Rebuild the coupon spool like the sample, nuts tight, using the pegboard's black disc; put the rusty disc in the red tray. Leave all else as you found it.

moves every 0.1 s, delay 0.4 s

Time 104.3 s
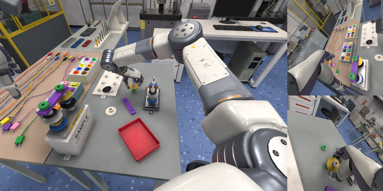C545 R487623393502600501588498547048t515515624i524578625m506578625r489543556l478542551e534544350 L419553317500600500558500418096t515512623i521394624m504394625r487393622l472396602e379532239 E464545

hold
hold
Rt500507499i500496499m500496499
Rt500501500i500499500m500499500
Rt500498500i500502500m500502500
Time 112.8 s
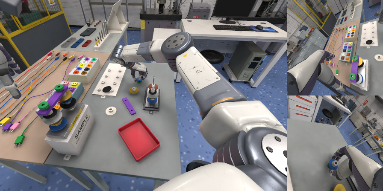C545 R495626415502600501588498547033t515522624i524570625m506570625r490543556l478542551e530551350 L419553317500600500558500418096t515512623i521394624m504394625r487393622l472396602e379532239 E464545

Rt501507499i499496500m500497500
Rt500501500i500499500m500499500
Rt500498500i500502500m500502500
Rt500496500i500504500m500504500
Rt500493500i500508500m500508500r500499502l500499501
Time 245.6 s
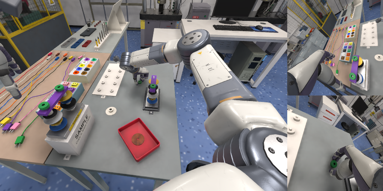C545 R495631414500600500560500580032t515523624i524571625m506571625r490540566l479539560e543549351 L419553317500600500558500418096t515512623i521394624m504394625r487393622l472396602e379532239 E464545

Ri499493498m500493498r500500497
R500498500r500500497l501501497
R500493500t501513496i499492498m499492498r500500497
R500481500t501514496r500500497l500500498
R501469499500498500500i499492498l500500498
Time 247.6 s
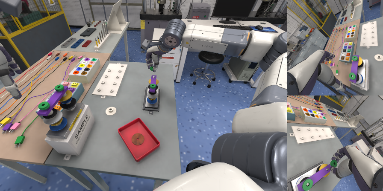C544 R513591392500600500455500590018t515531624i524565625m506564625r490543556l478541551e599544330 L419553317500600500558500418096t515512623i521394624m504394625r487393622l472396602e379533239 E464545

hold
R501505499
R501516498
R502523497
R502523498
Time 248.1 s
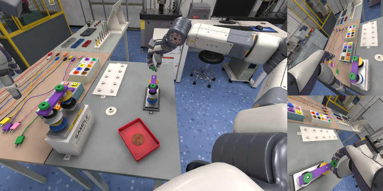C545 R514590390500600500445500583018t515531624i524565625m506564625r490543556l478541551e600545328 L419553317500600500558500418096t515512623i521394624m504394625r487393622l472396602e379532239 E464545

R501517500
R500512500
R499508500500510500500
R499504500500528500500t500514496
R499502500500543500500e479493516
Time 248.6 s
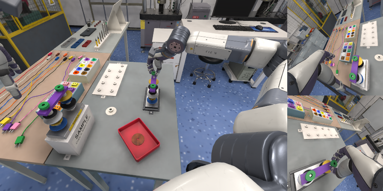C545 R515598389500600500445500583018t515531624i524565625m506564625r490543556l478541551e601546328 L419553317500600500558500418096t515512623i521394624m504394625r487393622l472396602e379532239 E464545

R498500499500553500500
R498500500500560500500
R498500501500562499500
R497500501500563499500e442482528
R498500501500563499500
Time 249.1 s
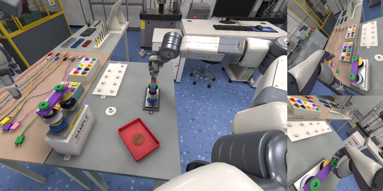C545 R515600389500600500481500598018t514531624i524565625m506564625r490543556l478541551e598545331 L419553317500600500558500418096t515512623i521394624m504394625r487393622l472396602e379532239 E464545

R498499501500564499500
R498500502499563500500e447492515
R499500502499562500500t503515496e451489510
R499499502499563500500
R500500502499564500500e462498505
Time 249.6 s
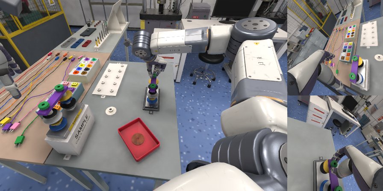C544 R514600389499600501575500567018t513531624i524564625m506564625r490543556l478541551e575538343 L419553317500600500558500418096t515512623i521394624m504394625r487393622l472396602e379532239 E464545

R500500502500563500500
R500499502500563500500t504514495m500492497e476503503
R500500502500563500500e485506502
R501499502500563501500
R501499502500563501500
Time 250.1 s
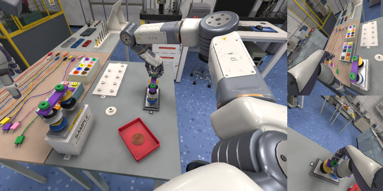C544 R514600390500600500595500469018t513531624i524564625m506565625r490543556l478541551e554536349 L419553317500600500558500418096t515512623i521394624m504394625r487393622l472396602e379532239 E464545

R502499501500563501500
R502500501500563501500
R502499501500563501500t503513496i498491497
R502499500500563501500
R502499500501564501500
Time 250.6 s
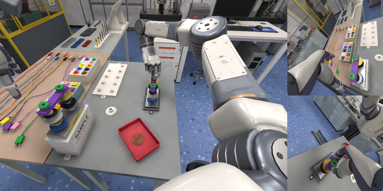C544 R515600390501600500522500402018t514532623i524565625m506565625r490543556l478541551e549540350 L419553317500600500558500418096t515512623i521394624m504394625r487393622l472396602e379532239 E464545

R502499500501564501500
R502499499501560502500e560501473
R501499499500540502500
R501499500500519502500
hold
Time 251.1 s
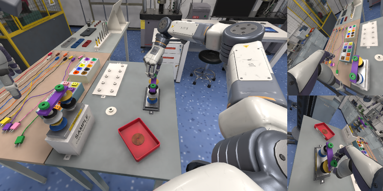C545 R515600390502600500427502432018t515532624i523565625m506565625r490543556l478541551e572542345 L419553317500600500558500418096t515512623i521394624m504394625r487393622l472396602e379532239 E464545

hold
hold
R499498500501497500500t500507498i499495499m500496499
R498498501501491500500t499500500i500499500m500501500
R498498501500472500500t500498500i500502500m500502500
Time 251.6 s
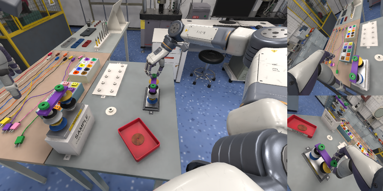C545 R516600390500600499404500472018t516531624i523565625m506564625r490543556l478541551e588542338 L419553317500600500558500418096t515512623i521394624m504394625r487393622l472396602e379532239 E464545

R498498501500453500500t500497500i500503500m500504500
R498499501500441500500
R498500500500438500500e438498522
R499500500499438499500t500498500r500498504l500500502
R499500499500438499500t500497500m500501500l500499503
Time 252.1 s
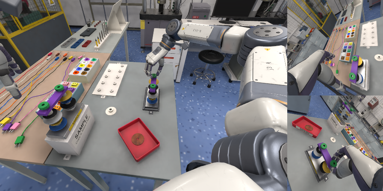C544 R515600390500600500409501458021t516530624i524567625m506566625r490543556l478541551e584542340 L419553317500600500558500418096t515512623i521394624m504394625r487393622l472396602e379532239 E464545

R499500499500438499500r500498507l501498506
R500500500500438499500e467491502
R500500500500438499500r500499504l500500503
R500499500500438499500r500500502l500500502e490483497
R500499499500438499500r500500502l500500502
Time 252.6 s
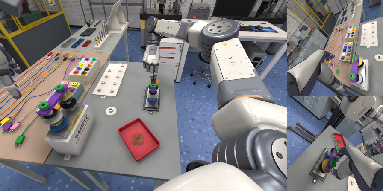C545 R515600390499600501497501400028t515526624i523569625m506569625r490541559l478541553e557541349 L419553317500600500558500418096t515512623i521394624m504394625r487393622l472396602e379532239 E464545

R500500500500438499500r500500502
R500501500500438500500e518483494
R500500499500438500500
R500499499500439500500
R500499499500439500500
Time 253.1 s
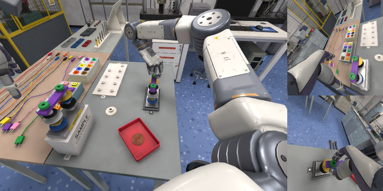C544 R514600390500600500584500446029t515525624i523569625m506569625r490540565l478539559e549535349 L419553317500600500558500418096t515512623i521394624m504394625r487393622l472396602e379532239 E464545

R500500499500439500500
R500501499500438500500e553516488
R500501499500439500500
R502500500500438500500
R501500500500438500500e556531476
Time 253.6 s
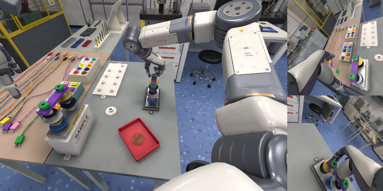C544 R514599390499600500589501545029t515525624i523569625m506569625r490540566l479540559e562529345 L419553317500600500558500418096t515512623i521394624m504394625r487393622l472396602e379532239 E464545

R501500500501439501500
R502500500501442501500
R502500501500446501500
R501500501500460501500
R500500502500479501500
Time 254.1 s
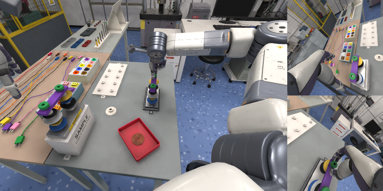C544 R514600389501600499507501600029t515525624i523569625m506569625r490540566l479540559e588538337 L419553317500600500558500418096t515512623i521394624m504394625r487393622l472396602e379532239 E464545

R500500501
hold
hold
hold
hold
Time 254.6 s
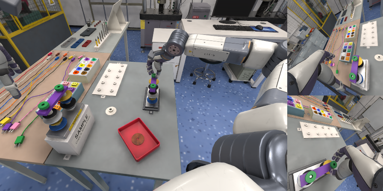C545 R514600389500600500445500583029t515525624i523569625m506569625r490540566l479540559e601547329 L419553317500600500558500418096t515512623i521394624m504394625r487393622l472396602e379532239 E464545

R500501500
R501501500
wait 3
R500501500t500504500i500496500m500496500
R500501500500503500500
R500501499500519500500i500496500m500496500
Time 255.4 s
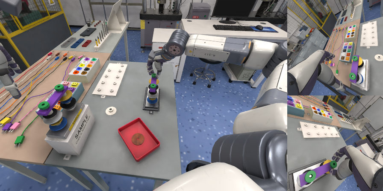C545 R515600389500600500445500584029t515525624i523569625m506569625r490540566l479540559e601547328 L419553317500600500558500418096t515512623i521394624m504394625r487393622l472396602e379532239 E464545

R499500499500537500500t499503500i500496500m500496500e486499512
R499500500500552500500i500501500
R499500500500559500500t500503500i500501500m501500500
R499500500500562500500t501504499i500497499m500498499
R498500501500563499500t502511497i499493498m500494497r500500497l500500498e446481529
R499500501500563499500t503518494i499489497m499490496
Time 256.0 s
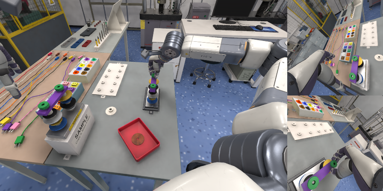C544 R515600389500600499465500594022t515529624i524565625m506565625r490540566l479540559e599547330 L419552317500600500558500418096t515512623i521394624m504394625r487393622l472396602e379532239 E464545

R499499501500563499500t503518494r500500497l501500497
R499500501499563499500t503518494r500500497e447487516
R499500501499563499500t503518494r500500497l501501498e448481511
R499499501500563499500r500500497l500501498e453484507
R499499501500563500500r500500497l500500498e460494506
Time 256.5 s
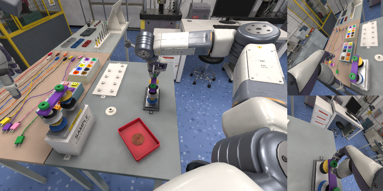C544 R515600389499600500561501579018t514530624i524564625m506563625r490540564l478540558e578541343 L419553317500600500558500418096t515512623i521394624m504394625r487393622l472396602e379532239 E464545

R500499501500563500500l500500498e468499504
R500499501500563501500m500491497r500501497l500501498
R500499501500563500500e482506503
R500500501500563501500
R500500501500562500500t504517494i498490497r499501499l500501498
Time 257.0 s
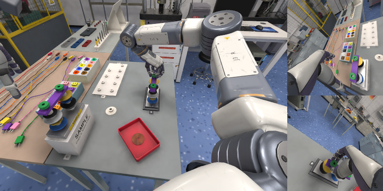C545 R515600389500600500597500478017t514531624i524564625m506563625r490540559l479540554e556536348 L419553317500600500558500418096t515512623i521394624m504394625r487393622l472396602e379532239 E464545

R501500501500563501500
R501500501500563500500
R501500500500563500500r500502499
R501500500500562500500
R501499500501562501500
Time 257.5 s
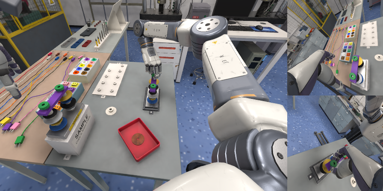C544 R515600390500600500530500404017t515531624i524564625m506563625r490541556l478542551e549540350 L419553317500600500558500418096t515512623i521394624m504394625r487393622l472396602e379532239 E464545

R501499499501562501500e564499477
R501500499501562500500
R500499499500549501500
R500499499501526501500
R500500499501508501500
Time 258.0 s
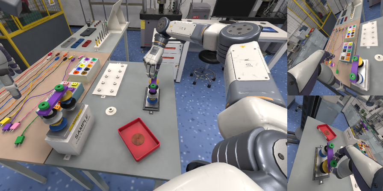C545 R515601390501600500440500420017t516531623i524564625m506562625r490543556l478542550e570542346 L419553317500600500558500418096t515512623i521394624m504394625r487393622l472396602e379532239 E464545

hold
hold
hold
hold
R500499499
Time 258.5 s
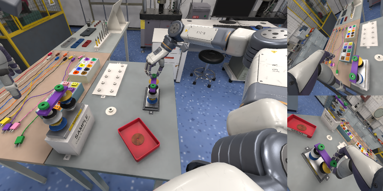C545 R515601390500600500404500472018t516531624i524564625m506562625r490543556l478542550e588543338 L419553317500600500558500418096t515512623i521394624m504394625r487393622l472396602e379532239 E464545

hold
Rt501518494
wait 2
R500498499500497500500t501513497i499493498m500495498
R500497500500491500500t501504499i500498499m500498499
R500498500500472499500t500499500i500501500m500501500
R499498500500454499500t500497500i500503500m500503500e455494521
R499498500500442500500t500496500i500504500m500503500
R499499500500438500500i500503500
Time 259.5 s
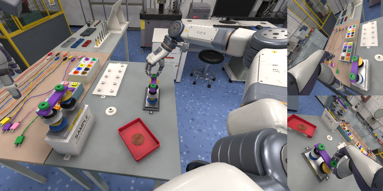C545 R515601389500600500404500471018t515530624i524564625m506562625r490543556l478542550e588543337 L419553317500600500558500418096t515512623i521394624m504394625r487393622l472396602e379532239 E464545

R499500500500438500500i500501500m500502500
R499501500500438499500t500499500m500503500r500499502l500499501
R499500500500438499500t500499500i499500500r500498506l501498505e455495507
R499500500500438499500r500498504l500498504
R500499500500438499500r500498507l501498506e477484499
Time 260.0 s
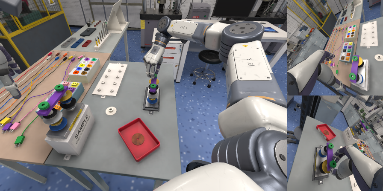C545 R515600390500600501448500415026t515526624i524569625m506567625r490543556l478542550e568541346 L419553317500600500558500418096t515512623i521394624m504394625r487393622l472396602e379532239 E464545

R500500500501439499500t500499501
R500500500501438499500r500499505l501500504
R500500500500437499500r500500502l500500502
R500500500500438499500e518483494
R500500499500438500500l500500501
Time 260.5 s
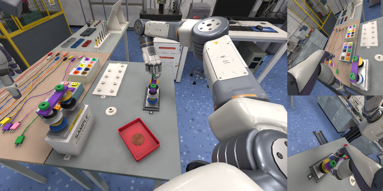C545 R514600390499600500547500411029t515525624i523569625m506569625r490541561l478540555e550539349 L419553317500600500558500418096t515512623i521394624m504394625r487393622l472396602e379532239 E464545

R500500499500438500500
R500500499500438500500
R500500499500438500500
R500501499499438500500e554515487
R501500499500438500500
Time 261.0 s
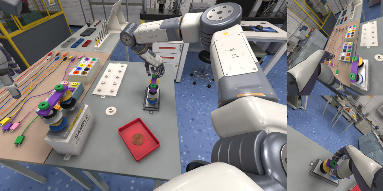C545 R514600390500600500599500484030t515524625i523569625m506570625r490540566l478539559e555531347 L419553317500600500558500418096t515512623i521394624m504394625r487393622l472396602e379532239 E464545

R502500500500439500500
R501500499500439500500e557529475
R501500500500439500500
R501500500501442501500
R501500501501445501500
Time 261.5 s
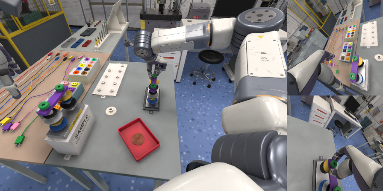C544 R514600389500600499555501583030t515524625i523569625m506570625r490540566l479539560e578534341 L419553317500600500558500418096t515512623i521394624m504394625r487393622l472396602e379532239 E464545

R501500501500460501500
R501501502500479501500
hold
hold
hold
